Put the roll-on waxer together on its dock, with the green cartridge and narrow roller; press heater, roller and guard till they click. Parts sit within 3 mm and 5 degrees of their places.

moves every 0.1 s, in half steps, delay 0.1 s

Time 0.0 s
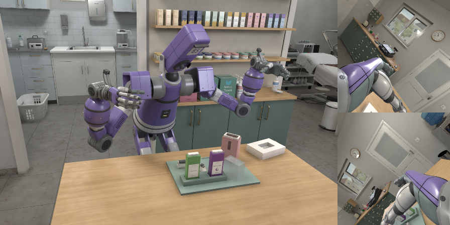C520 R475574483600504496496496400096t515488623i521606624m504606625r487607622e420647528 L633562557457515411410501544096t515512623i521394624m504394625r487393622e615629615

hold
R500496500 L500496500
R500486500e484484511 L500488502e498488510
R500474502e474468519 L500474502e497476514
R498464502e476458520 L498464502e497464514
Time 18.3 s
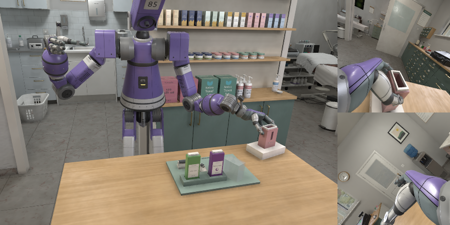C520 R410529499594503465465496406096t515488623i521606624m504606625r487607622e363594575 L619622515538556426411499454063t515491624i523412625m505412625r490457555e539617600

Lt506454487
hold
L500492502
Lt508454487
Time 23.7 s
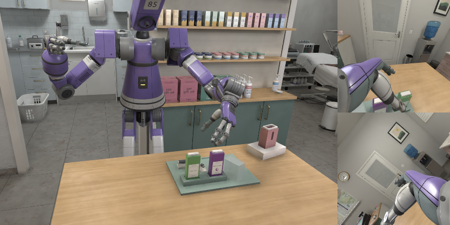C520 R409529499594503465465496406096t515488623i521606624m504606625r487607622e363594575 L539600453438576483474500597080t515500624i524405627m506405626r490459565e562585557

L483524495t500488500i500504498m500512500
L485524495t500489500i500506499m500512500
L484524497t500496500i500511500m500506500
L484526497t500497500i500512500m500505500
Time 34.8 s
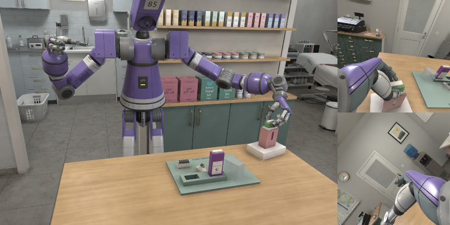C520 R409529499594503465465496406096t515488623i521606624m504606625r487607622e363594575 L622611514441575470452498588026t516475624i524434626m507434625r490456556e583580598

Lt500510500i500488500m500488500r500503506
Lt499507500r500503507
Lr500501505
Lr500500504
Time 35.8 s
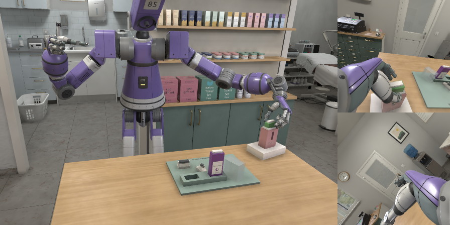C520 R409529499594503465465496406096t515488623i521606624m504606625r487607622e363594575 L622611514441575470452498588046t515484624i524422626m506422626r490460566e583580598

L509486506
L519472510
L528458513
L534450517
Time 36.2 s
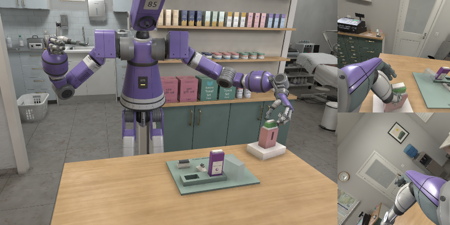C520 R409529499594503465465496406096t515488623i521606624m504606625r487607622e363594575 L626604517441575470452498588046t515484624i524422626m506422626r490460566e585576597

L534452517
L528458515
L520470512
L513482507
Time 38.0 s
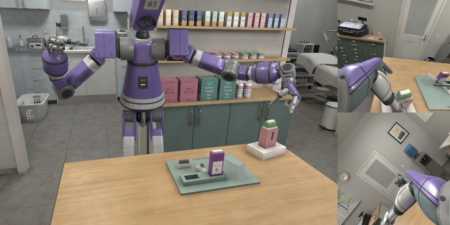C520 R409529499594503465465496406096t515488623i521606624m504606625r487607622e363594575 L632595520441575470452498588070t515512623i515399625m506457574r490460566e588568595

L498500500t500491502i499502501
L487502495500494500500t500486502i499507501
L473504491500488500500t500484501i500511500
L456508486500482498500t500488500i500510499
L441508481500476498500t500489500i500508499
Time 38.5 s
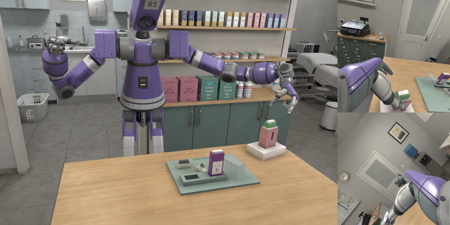C520 R409529499594503465465496406096t515488623i521606624m504606625r487607622e363594575 L628596518444575467447498585049t515497625i515409626m506457575r490460566e586575602

L427510478500468500500t500488500i500510500
L419510475500464500500t500487500i500513500
L416510472500464500500t500495500i500508500
L418508472498466502500t500497500i500504500m500500499r500500499
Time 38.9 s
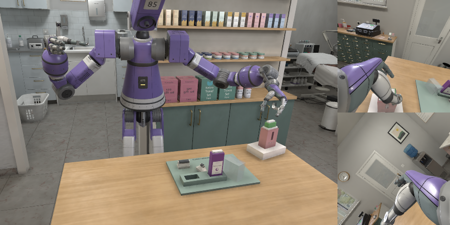C520 R409529499594503465465496406096t515488623i521606624m504606625r487607622e363594575 L611599512456577454427499568027t515482625i515423625m506457575r490460566e579586613

L416510472498464502500t500502500i500502500r500501500
L418510472500464500500t500497500i500504500r500500501
L420510473500464500500i500504500r500499500
L418510472500462500500t501490499i501510499m500500498r500499498
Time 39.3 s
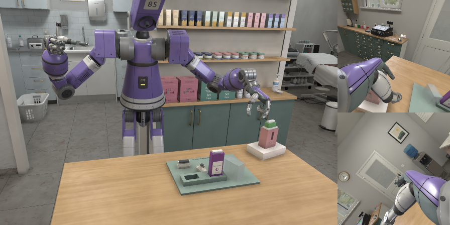C520 R409529499594503465465496406096t515488623i521606624m504606625r487607622e363594575 L596601507467576444413499549025t515481625i515426625m506457574r490460566e572595613

L422510473500464500500t500499500i500502500m500500501r500500499
L422510471500464500500t500501500i500498500r500501501
L422510471500464500500
L420510471500462500500e453534426
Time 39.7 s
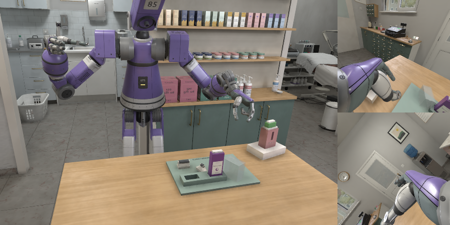C520 R409529499594503465465496406096t515488623i521606624m504606625r487607622e363594575 L580603501483576437403499524021t515479624i515428625m506457574r490460566e563604602

L422510471500464500500e447530423
L420514471500464500500e438528417
L418516470502464500500e430524418
L417518468502464498500
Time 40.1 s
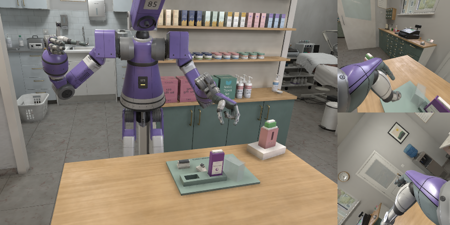C520 R409529499594503465465497406096t515488623i521606624m504606625r487607622e363595575 L563606495501576435400499497022t515479624i515427625m506457574r490460566e551610585

L417522466500464498500e400518424
L417530464500462500500e387516432
L417534464500464500500
L420538462500464498500
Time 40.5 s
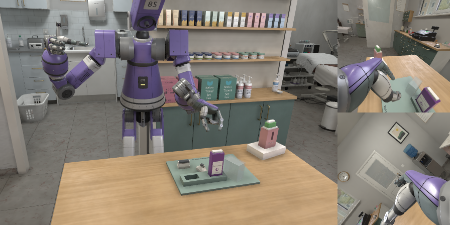C520 R409529499594503465465497406096t515488623i521606624m504606625r487607622e363594575 L546611488518576438404499470022t515479624i515427625m506457574r490460566e529612570

L429544464500468498500
L443544469500474500500
L459536478500482500500
L472524487500488500500e482486478
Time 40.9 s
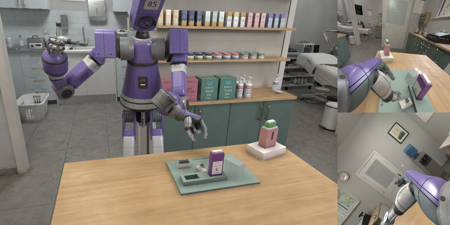C520 R409529499594503465465497406096t515488623i521606624m504606625r487607622e363594575 L533620481532576444413500450022t515479624i515427625m506457574r490460566e514609561

L489512494e500490488
L498504498e503496494
L500502500502500502500
hold
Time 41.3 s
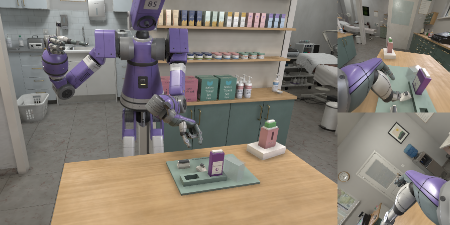C520 R409529499594503465465496406096t515488623i521606624m504606625r487607622e363595575 L530622479534576445415500447022t515479624i515427625m506457574r490460566e514608560

L500500500
hold
hold
hold
L503510494
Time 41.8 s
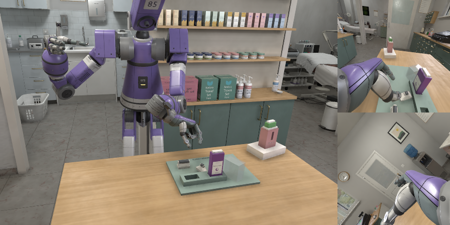C520 R409529499594503465465496406096t515488623i521606624m504606625r487607622e363594575 L530622479534577446415500447022t515479624i515427625m506457574r490460566e514608560

L509524487
L514538478
L518546471
L518552469e507488483
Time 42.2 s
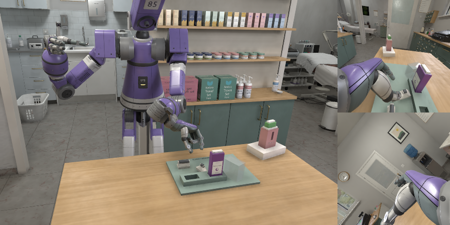C520 R409529499594503465465496406096t515488623i521606624m504606625r487607622e363594575 L533629475534577446415500447022t515479624i515427625m506457574r490460566e514607558

L518552469498498500500e516484479
L519548475e514484478
L516538479
L509526483
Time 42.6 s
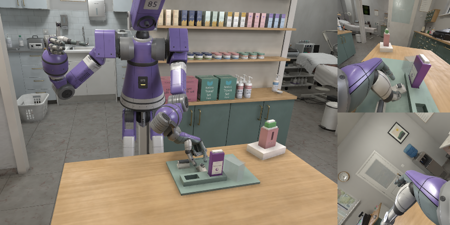C520 R409529499594503465465496406096t515488623i521606624m504606625r487607622e363594575 L537639470535576446416500446022t515479624i515427625m506457574r490460566e516604554

L506520489
L503512493
hold
hold
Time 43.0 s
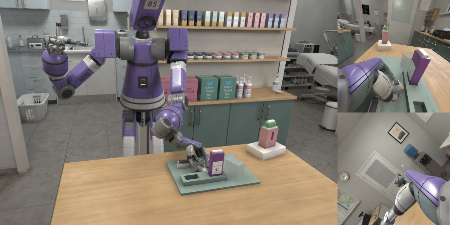C520 R409529499594503465465496406096t515488623i521606624m504606625r487607622e363594575 L538642468535576445416500446022t515479624i515427625m506457574r490460566e515602552

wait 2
Lt500495500i500504500
hold
Lt500495500i500504500
Lt500496500i500504500
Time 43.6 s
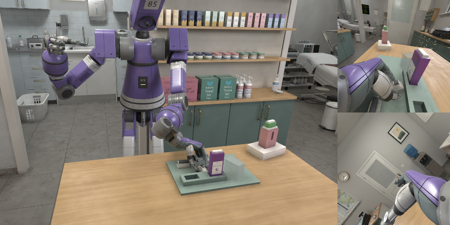C520 R409529499594503465465496406096t515488623i521606624m504606625r487607622e363594575 L538642468535576445416500446017t515475624i515430625m506457574r490460566e515602553

Lt500496500i500504500
Lt500496500i500504500
Lt500496500i500504500
Lt500496500i500505500
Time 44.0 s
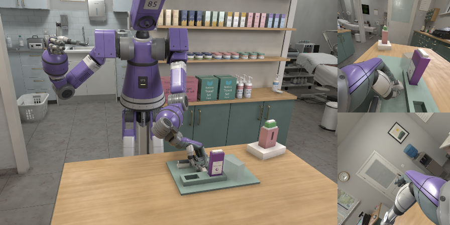C520 R409529499594503465465496406096t515488623i521606624m504606625r487607622e363594575 L538642468535576445416500446009t515470624i516435625m506457574r490460566e515602553

Lt500496500i500505500
Lt500498499i500502499
Lt500493498i500506498m500500498r500499498
Lt501489496i502511496m500500497r500500497
L500492500t501488496i502512496m500500497r500500497
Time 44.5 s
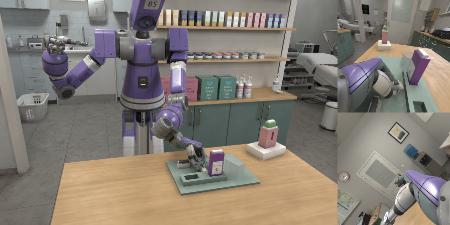C520 R409529499594503465465496406096t515488623i521606624m504606625r487607622e363594575 L538642468535576445416500446006t515468624i515437625m506457573r490460565e515602553

L500476500t501487496i502512496m500500497r500500497
L506454503500502500500m500500497r500500497
L513434507500504500500m500500497r500500497
L528424515500512500500t501487496i501512496m500500497r500500497
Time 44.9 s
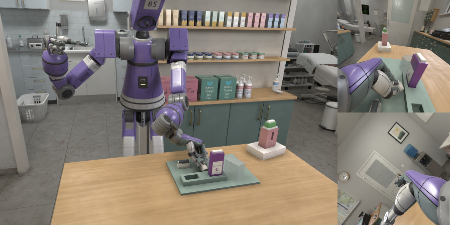C520 R409529499594503465465496406096t515488623i521606624m504606625r487607622e363594575 L539633469534576445415500447005t515467624i516438625m506456569r490460561e518603554

L548424527500522500500t501486496m500500497r500499497
L566438537500528500500i502513496m500500497r500499497e586524553
L574456540500532500500m500500497
L579464544500536500500
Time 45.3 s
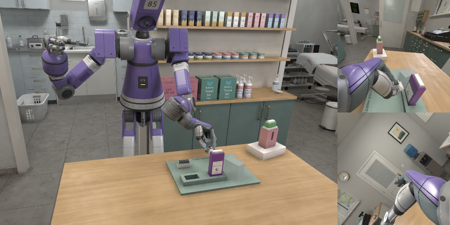C520 R409529499594503465465497406096t515488623i521606624m504606625r487607622e363595575 L549621474524576440408499461005t515467624i515438625m506456566r490459557e534608564

L577470543500538500500m500499498r500499499
L576472541500538498500e591494578
L578472541500538498500e593484581
L576472539500536500500e586474582
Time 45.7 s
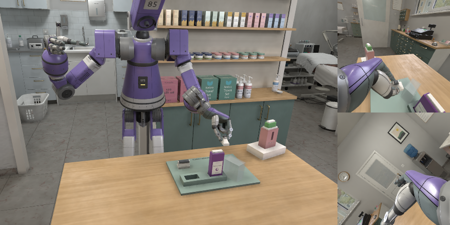C520 R409529499594503465465496406096t515488623i521606624m504606625r487607622e363595575 L565614483508577436401500489005t515467624i515438625m506455563r490458556e553607581

L574472538500536500500
L576470541500536500500
L574474540500536500500
L572472538500538500500
